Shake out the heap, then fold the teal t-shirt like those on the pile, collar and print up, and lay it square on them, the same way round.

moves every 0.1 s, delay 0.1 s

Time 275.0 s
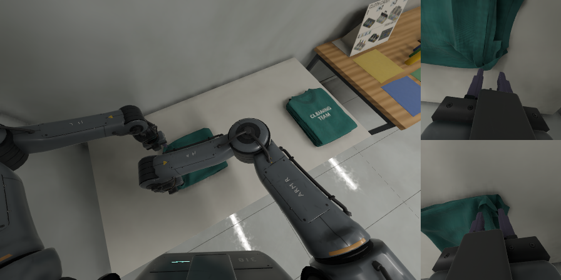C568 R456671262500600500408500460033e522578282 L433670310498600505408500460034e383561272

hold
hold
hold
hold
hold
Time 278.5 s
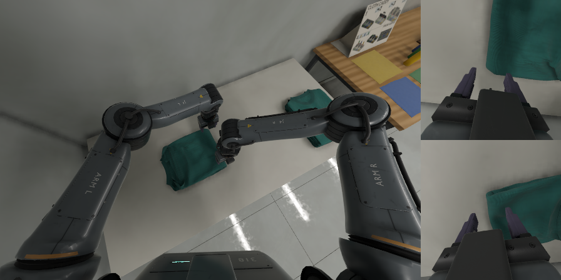C568 R515672292500600500408501460064e578566290 L494673337498600505408500460064e447571289

R490500496 L491500496 B505490500
R489500495 L489500496 B505489500
R489500494 L489500495 B505488500
R487500493 L487500493 B505487500
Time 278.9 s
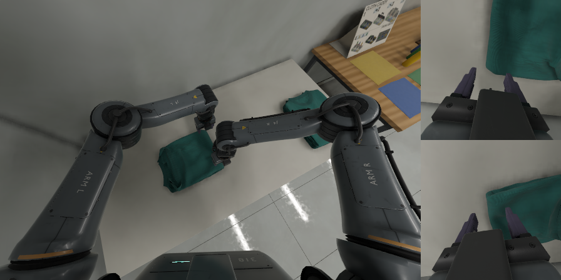C568 R511672290501600500408501460064e574567290 L490673336498600505408500460064e441570289

R486500494 L487499493 B506486501
R486500494 L486500494 B506486501
R486500493 L486500494 B507486500
R486500492 L485500493 B507485500
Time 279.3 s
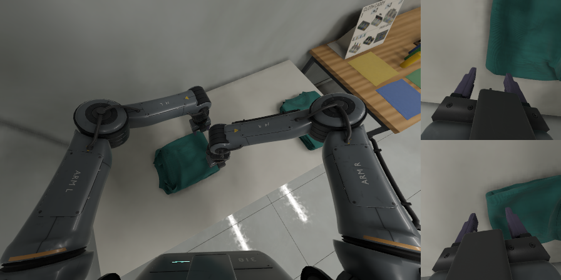C568 R505672288500600500408501460064e569568291 L484673333498600505408500460064e434569289

R486500493 L486500493 B506485500
R486500494 L486500493 B506485500
R486500493 L486501492 B506486500
R486500494 L486500494 B506487500
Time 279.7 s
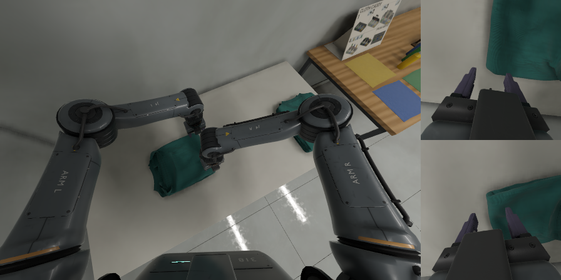C568 R499672284500600500408501460064e563569291 L477673330498600505408500460064e426568289

R488500494 L488500494 B506488500
R489500494 L489500494 B505488500
R490500495 L489500495 B505489500
R491500495 L490500496 B504490500
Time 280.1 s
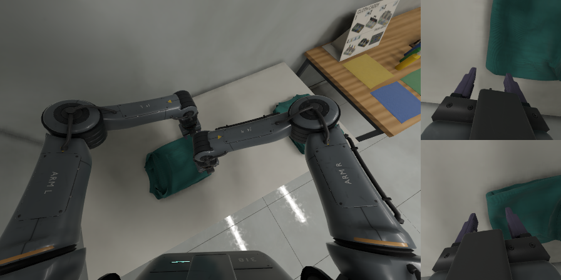C568 R493672282500600500408501460064e557570291 L472673327498600505408500460064e420568288

R491500497 L492500496 B504492501
R493500497 L494500497 B503494501
R495500497 L495500497 B502495500
R496500498 L496500498 B501496500
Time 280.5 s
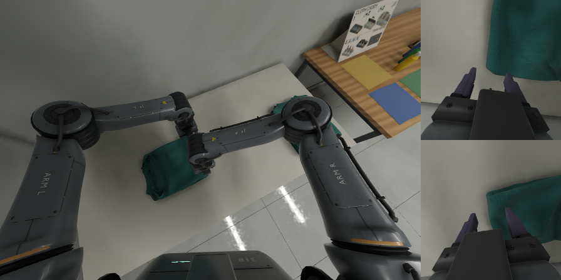C568 R489672280500600500408501460064e554571291 L468673325498600505408500460064e416567287

L498500499
hold
hold
hold
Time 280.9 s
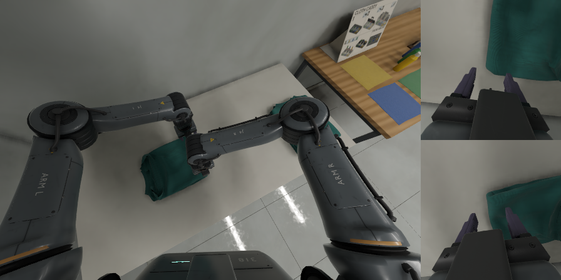C568 R488672280500600500408501460064e553571291 L467673325498600505408500460064e415567287

hold
R501504500499500501500 L501504501499500501500
R501509500498500503493 L501509502498500503492
R502515499498499505500 L501514502497500505500
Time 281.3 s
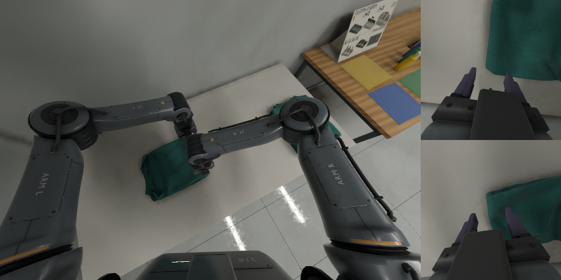C568 R488673280500600500408500460064e553572291 L467673325497600505408499460064e416568287

R501519499497499507487 L501518503497499506486
R500520498497499507500 L501520502496499506500
R500520499497500507483 L500520501496500506490
R499520499497500506500 L499520501497500505500
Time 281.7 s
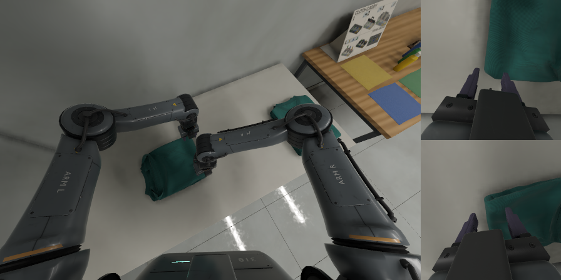C568 R489681279491600496409490459064e560578290 L468681326489599499409489459050e426573289

R499520499498499504482 L498520500498500504500
R498518499 L498518499
R497516499500500501500 L498516499
R497512499 L497512499
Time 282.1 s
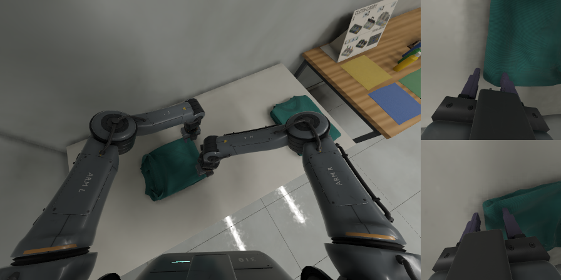C568 R488689279485599492410483459046e563584289 L467689326483598496410483460048e435579288

R499509499 L499509499500500500497
L500504500
R500501500
hold
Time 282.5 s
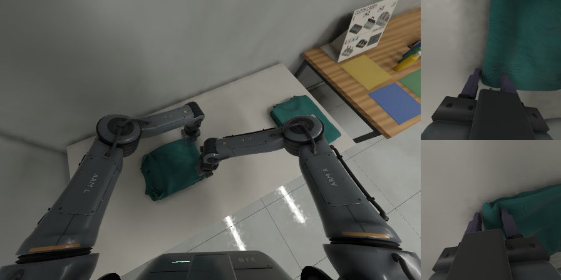C568 R488693278484598493410483459046e562586288 L467693326483598496410483460048e436582287

hold
hold
hold
L500501500
R500501500 L500502500
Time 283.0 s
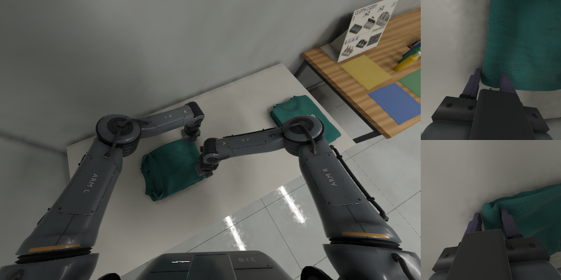C568 R487693278484598493410483459046e562586288 L466693326483598496410483460045e436582287

R500502500 L500503500
R500502500 L499503500
R500501500500500500484 L499502500500500500486
hold
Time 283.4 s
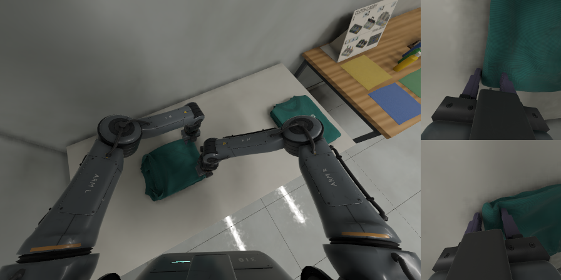C568 R487694278484598493410483459046e562587288 L466694326483598496410483460045e436582287

hold
hold
R500501500
L500501500
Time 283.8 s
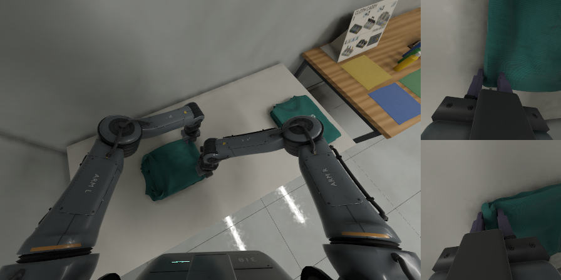C568 R487694278484598493410483459030e562587288 L466694326483598496410483460031e436583287

R500502500
L500502500
L500502500
L500502500500500500497
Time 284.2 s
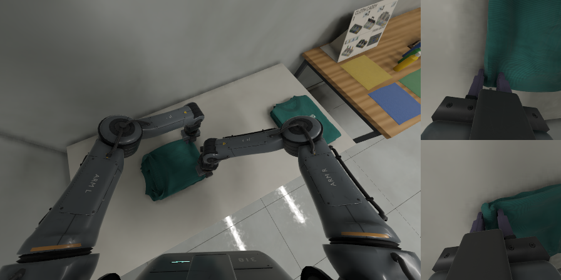C568 R487694278484598493410483459030e562587288 L466695326483598496410483460031e436583287

R500502500 L500502500500500500509
hold
L500502499
L500503500
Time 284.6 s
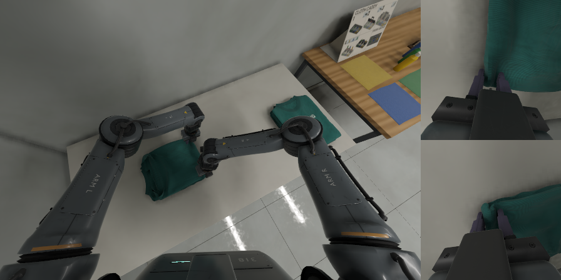C568 R487694279484598493410483459030e562587288 L466695326483598496410482460029e437583287

hold
R500502499 L500502499
R500502500500500500490 L500502499500500500490
R500502500500500500490 L500502500500500500490
R500501500500500500490 L500503500500500499490
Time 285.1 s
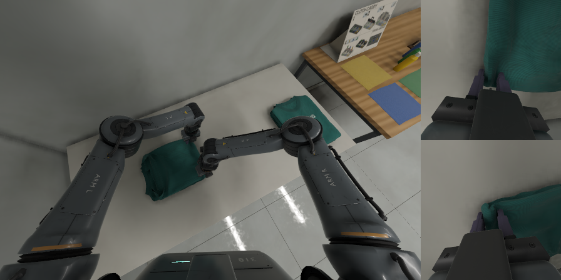C568 R487695278484598492410482459030e562587288 L466695326482598495410482460030e437583287

hold
R501502500500500499492
L501503499501500500490
L500503499
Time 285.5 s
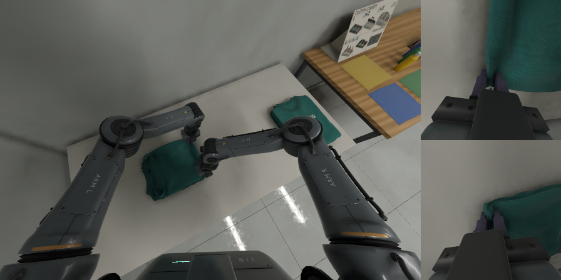C568 R487694279484598492410482459016e562587288 L466695326483598495410482460022e437583287

R501503499500500500492 L500504498500500500492
R500502499500500500492 L499504498500500499492
R502503499501500499495 L500505497500500499495
R501503499501500499495 L501504497499500500495
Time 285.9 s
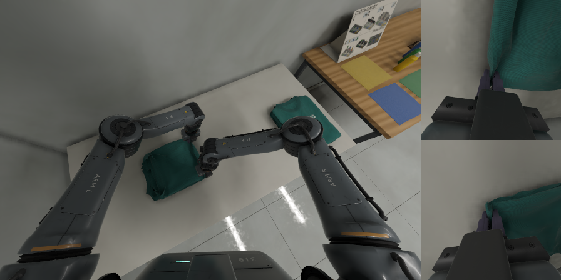C568 R487694279484598492410482459010e562587288 L466694327482598496410482459009e436583287

R502503499
R502502499 L501504498500500499500
hold
hold
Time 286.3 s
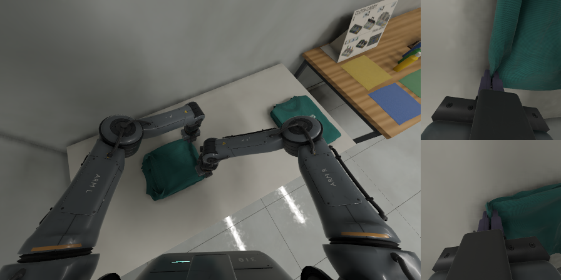C568 R487694279484598493410482459008e562587288 L466694327482598496410482459007e436583287

hold
hold
R502496499500500498500 L501497497500500498500
R502488498501500497500 L501490496501500497500
